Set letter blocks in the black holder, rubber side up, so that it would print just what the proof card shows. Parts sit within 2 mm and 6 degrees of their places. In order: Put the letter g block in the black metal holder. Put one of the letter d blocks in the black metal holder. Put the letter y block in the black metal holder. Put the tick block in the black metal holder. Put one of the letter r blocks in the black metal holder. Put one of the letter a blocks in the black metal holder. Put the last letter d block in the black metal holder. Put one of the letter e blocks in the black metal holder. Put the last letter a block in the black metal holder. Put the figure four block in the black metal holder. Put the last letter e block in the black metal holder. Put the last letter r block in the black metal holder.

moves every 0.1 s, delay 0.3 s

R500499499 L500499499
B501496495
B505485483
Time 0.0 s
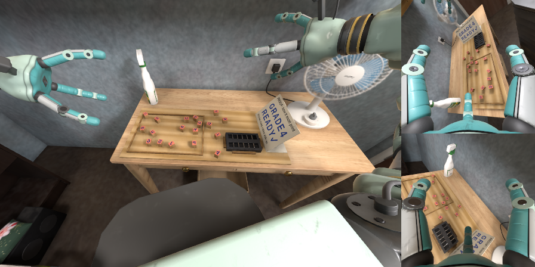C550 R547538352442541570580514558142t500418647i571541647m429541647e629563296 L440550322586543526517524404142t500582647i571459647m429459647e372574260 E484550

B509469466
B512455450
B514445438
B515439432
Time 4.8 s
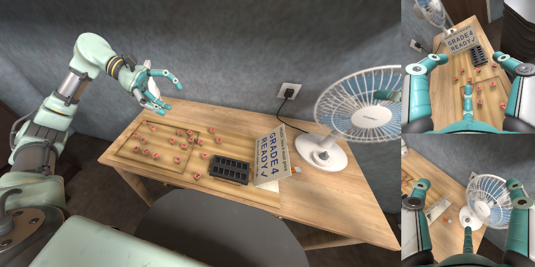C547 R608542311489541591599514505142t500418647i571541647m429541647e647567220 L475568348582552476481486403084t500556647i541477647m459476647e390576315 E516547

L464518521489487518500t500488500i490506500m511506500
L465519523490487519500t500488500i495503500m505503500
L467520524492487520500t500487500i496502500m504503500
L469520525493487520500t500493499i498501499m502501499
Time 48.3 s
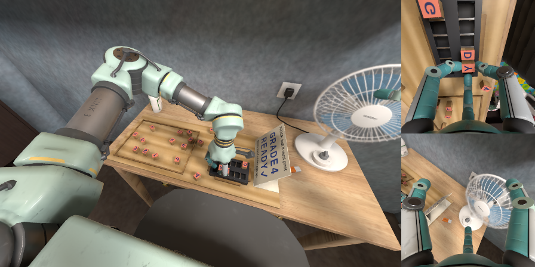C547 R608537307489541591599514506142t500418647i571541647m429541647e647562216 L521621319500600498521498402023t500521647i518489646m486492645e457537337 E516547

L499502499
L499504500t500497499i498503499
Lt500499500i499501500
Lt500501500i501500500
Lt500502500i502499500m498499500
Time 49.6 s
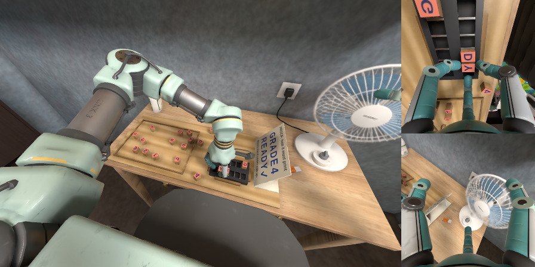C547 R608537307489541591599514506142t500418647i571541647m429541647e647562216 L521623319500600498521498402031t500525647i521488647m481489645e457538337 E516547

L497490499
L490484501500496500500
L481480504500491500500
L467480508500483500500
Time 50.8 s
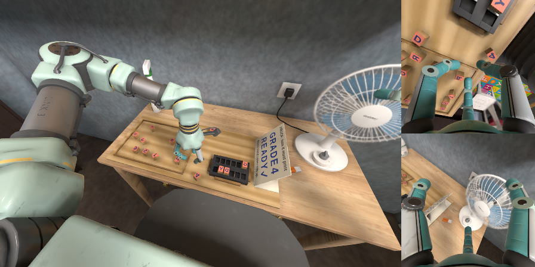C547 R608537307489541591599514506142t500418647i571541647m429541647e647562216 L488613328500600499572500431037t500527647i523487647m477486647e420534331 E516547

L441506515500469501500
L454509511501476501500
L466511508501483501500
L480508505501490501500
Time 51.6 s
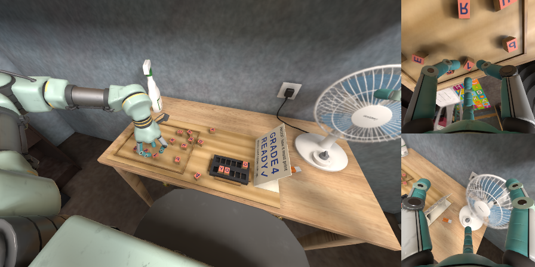C547 R608537308489541591599514506142t500418647i571541647m429541647e647562216 L455617337500600500599500483037t500527647i523487647m477486647e391540314 E516547

L499500499
L498504501
L496510502500499500500
L496515503
L497516502
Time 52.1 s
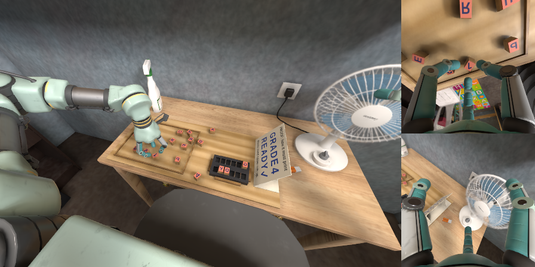C547 R608537308489541591599514506142t500418647i571541647m429541647e647562216 L455618338500600500599500483037t500527647i523487647m477486647e391541314 E516547

L498514501
L499510499t500495500i496502500m503502500
L499506499t500494500i495503500m504503500
Lt500494500
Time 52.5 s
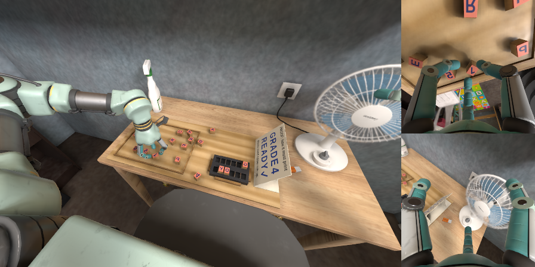C547 R608537308489541591599514506142t500418647i571541647m429541647e647562216 L454623339500600500599500484037t500527647i523487647m477486647e391543315 E516547

L500500499t500495500i496502500m504502500
Lt500498499i499501499m501500499
Lt500496498i496502498m504503498
L500498499t500497498
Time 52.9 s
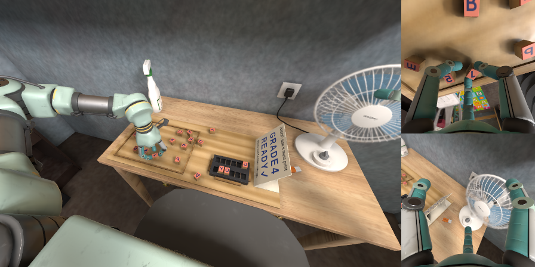C547 R608537308489541591599514506142t500418647i571541647m429541647e647562216 L454625339500600500599500484027t500521647i518490647m480489647e391544315 E516547

L499494499t500496499i496502499m505504499
L501488499500499500500t500497499
L507479497500496500500m504504498
L517473494500493500500
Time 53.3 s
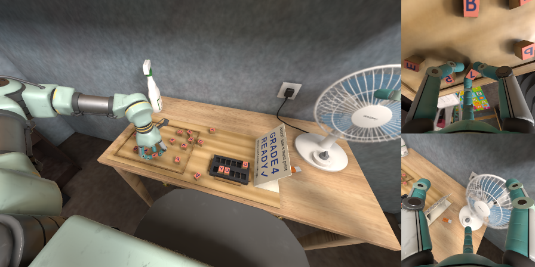C547 R608537308489541591599514506142t500418647i571541647m429541647e647562216 L454625339500600500599500484023t500519646i514492645m481488646e391544315 E516547

L529473490500488500500
L541478487500483500500
L553484484500477500500e542491530
L563489481500472500500
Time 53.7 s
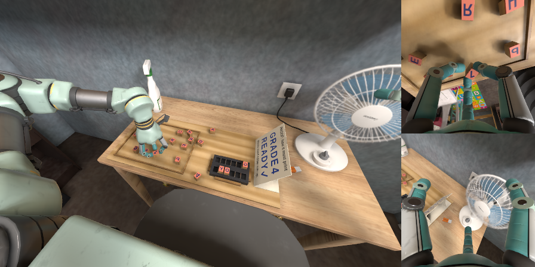C547 R608537308489541591599514506142t500418647i571541647m429541647e647562216 L459617337500600500600500491021t500520647i513492645m482488646e394541316 E516547

L569491479500470500500
L571493477500469500500
L571495477500469499500
L570497478500469499500m502505499
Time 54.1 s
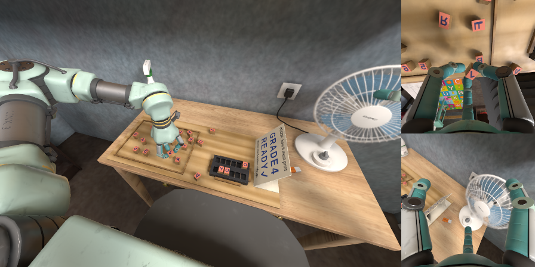C547 R608542311489541591599514505142t500418647i571541647m429541647e647567219 L478618336499600500598500520021t500520647i513492645m482488646e410544332 E516547

L563499480500472499500
L554500483500476500500
L540504486500481500500
L530507490500486499500
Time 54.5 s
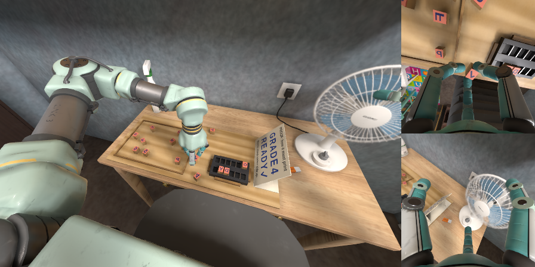C547 R608542311489541591599514505142t500418647i571541647m429541647e646567219 L502617329500600500585500553022t500520647i513492645m481489646e434547341 E516547

L516512494500492499500
L507514497
L500514499
L499511499
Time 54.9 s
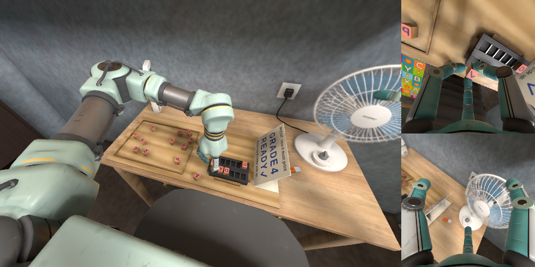C547 R608542311489541591599514505142t500418647i571541647m429541647e646567219 L514619325500600500573500568022t500520647i513492645m481489647e447550343 E516547

L499506499
L499503499
hold
hold
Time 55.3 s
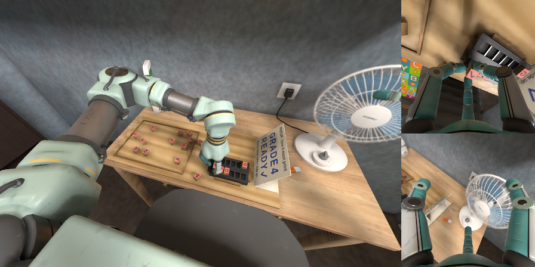C547 R608542311489541591599514505142t500418647i571541647m429541647e646567219 L515624324500600500573500568022t500520647i513492645m481489647e448554343 E516547

hold
L499498501
L499498502500501500500
L499499502500502500500
L499501502
L499503501
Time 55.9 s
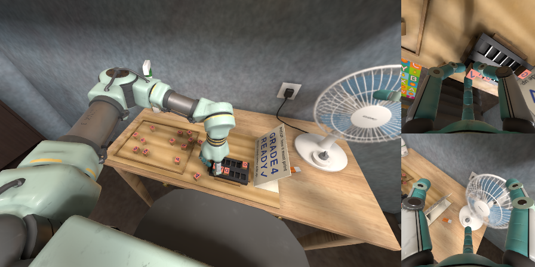C547 R608542311489541591599514505142t500418647i571541647m429541647e646567219 L515624325500600500573500568022t500520647i513492645m481489647e448554343 E516547

L499504500
L499504499
L499504499
hold
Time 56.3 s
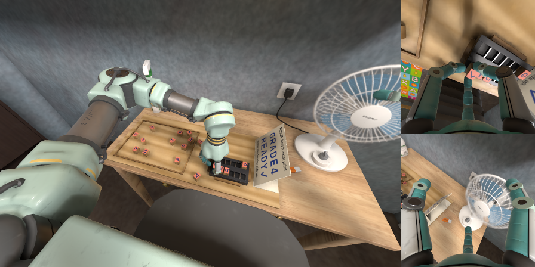C547 R608542311489541591599514505142t500418647i571541647m429541647e646567219 L515625326500600500574500567022t500520647i513492645m481489647e448554343 E516547

hold
hold
hold
L499502500
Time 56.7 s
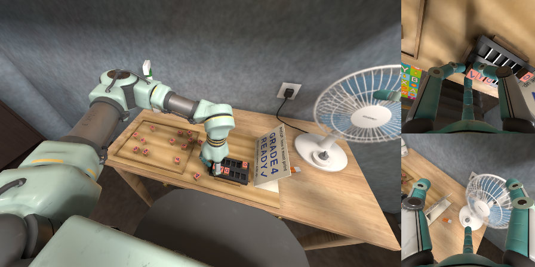C547 R608542311489541591599514505142t500418647i571541647m429541647e646567219 L515626325500600500574500567022t500520647i513492645m481489647e448555343 E516547

L499504500t500498499m503503498
Lt500499500m501501500
Lt500501500i501500500m499500500
L499500499t500502500i502499500m498499500
Lt500504500i504498500m497499500
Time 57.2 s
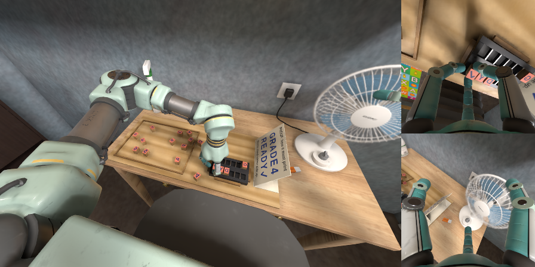C547 R608542311489541591599514505142t500418647i571541647m429541647e646567219 L515627326500600500574500567022t500520647i513492645m481488647e448556343 E516547

Lt500504500m497499500
Li503498500
Li504497501m501500500
Li504497501m501501500
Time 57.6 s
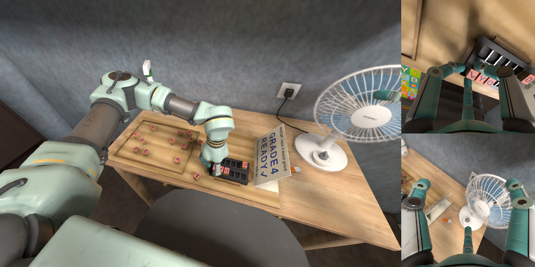C547 R608542311489541591599514505142t500418647i571541647m429541647e646567219 L515628326500600500574500567027t500523647i515491645m478487647e448556343 E516547

Li504498501
L499498500
L499494500i502499501
L498490500
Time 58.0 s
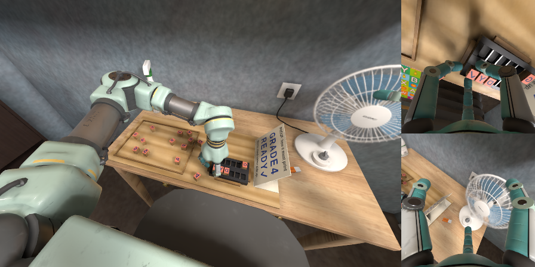C547 R608542311489541591599514505142t500418647i571541647m429541647e646567219 L515628326500600500574500567032t500525647i519489646m478487647e448556343 E516547

L492484505500497500500
L484481511500494500500
L472480521500489500500
L462483528500485500500t500502500i501499500m499499500
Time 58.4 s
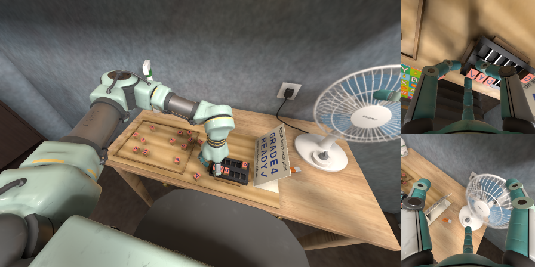C547 R608542311489541591599514505142t500418647i571541647m429541647e646567219 L515626326500600500574500567034t500525647i521488647m478488647e447554343 E516547

L451487537500480500500
L443491544500476500500
L438496548500473500500i501500500
L437499548500473500500
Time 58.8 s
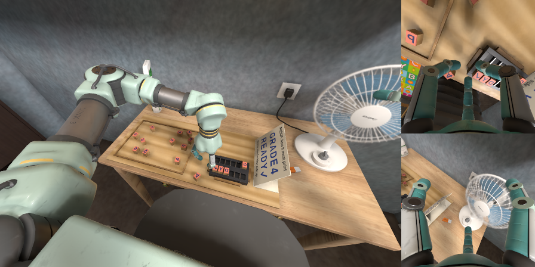C547 R608542311489541591599514505142t500418647i571541647m429541647e646567219 L505620333500600500565500576035t500525647i522487647m478487647e434551341 E516547

L442502544501476500500
L450504538501480501500
L462508529501484501500
L472510521500488501500
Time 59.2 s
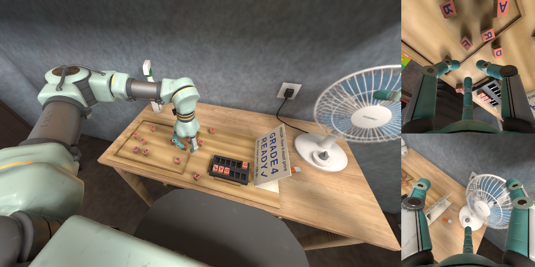C547 R608542311489541591599514505142t500418647i571541647m429541647e646567219 L485619349500600499539501592037t500526647i523487647m477487647e415551335 E516547

L484508511500493500500
L492504505
hold
hold
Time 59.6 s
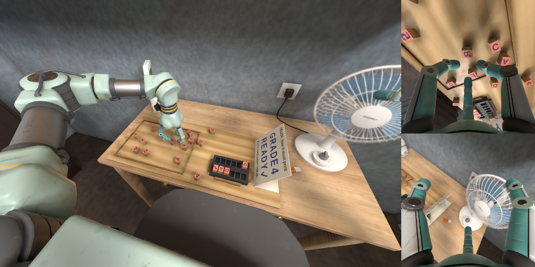C547 R608542311489541591599514505142t500418647i571541647m429541647e646567219 L473622359500600500521501598037t500527647i523487647m477487647e409553332 E516547

hold
hold
hold
L500498499
L501498499
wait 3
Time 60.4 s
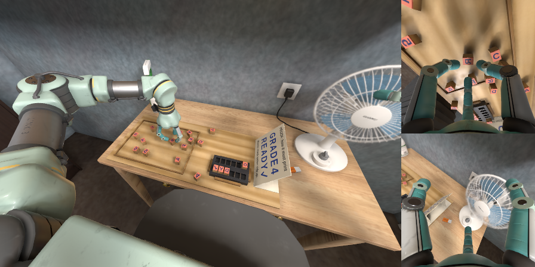C547 R608542311489541591599514505142t500418647i571541647m429541647e646567219 L472623360500600500520500598037t500527647i523487647m477487647e408553332 E516547

L500505499501499500500
L500511499501498500500
L500516498
L500517499
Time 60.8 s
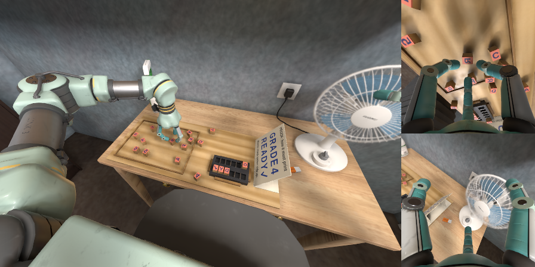C547 R608542311489541591599514505142t500418647i571541647m429541647e646567219 L472623360500600500520500598037t500527647i523487647m477487647e408553332 E516547

L500514499
L500511499t500495500i496502500m504503500
Li495503500m505503500
L499502499t500495500m505503500
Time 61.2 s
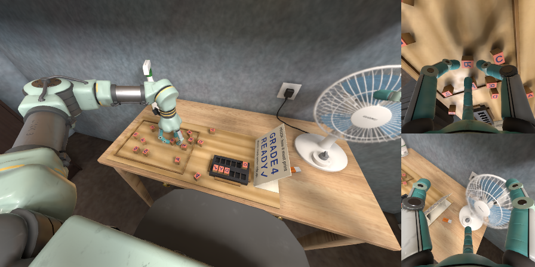C547 R608542311489541591599514505142t500418647i571541647m429541647e646567219 L472629360500600500518500598037t500527647i523487647m477487647e409556332 E516547

Lt500495500i495503500m504502500
Lt500496499i496502498m504502498
Li496503498m504502498
L499498499
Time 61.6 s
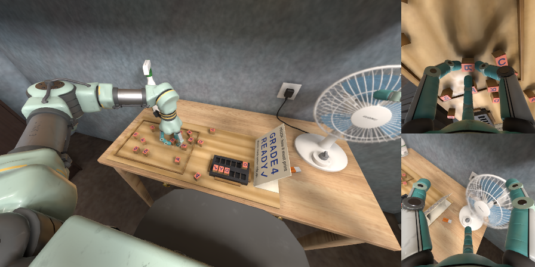C547 R608542311489541591599514505142t500418647i571541647m429541647e646567219 L472630360500600501518500598027t500521647i519489647m482490647e409557332 E516547

L499494499
L500488499
L505479497500506500500i498504498
L511473494500513500500
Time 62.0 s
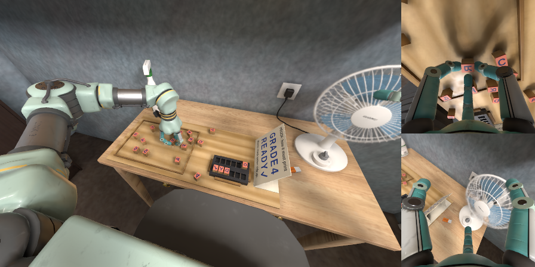C547 R608542311489541591599514505142t500418647i571541647m429541647e646567219 L472630360500600500518500598023t500521647i518489647m486492645e409557332 E516547

L520474490500524500500
L528480487500533500500
L536487483500543500500
L543490480500550500500e536484514
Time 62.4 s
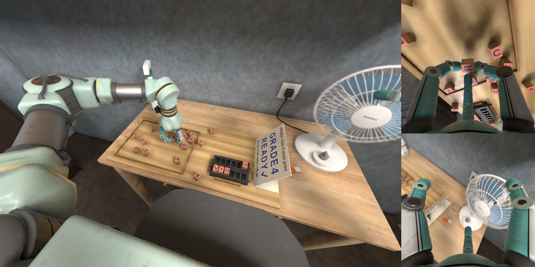C547 R608542311489541591599514505142t500418647i571541647m429541647e646567219 L476623359500600501530499595023t500521647i518489646m486492645e411553333 E516547

L547492478500555500500
L549492476500557500500
L548494477500558500500
L548494477500558500500
